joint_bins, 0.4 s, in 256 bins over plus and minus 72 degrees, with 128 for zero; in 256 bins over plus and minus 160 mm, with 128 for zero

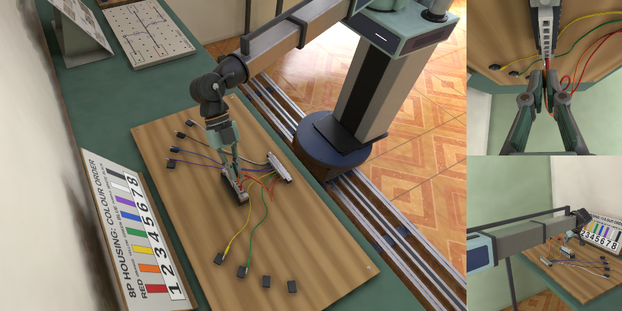R joints -15 85 201 191 -140 77 99, 868 370 90, 0 64 -77, -100 0 0, 5. Torso joints 658. Camera 1098 769 747, -30 -54 -78, -88 47 1

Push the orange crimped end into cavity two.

128 127 127 127 128 127 127 0 128
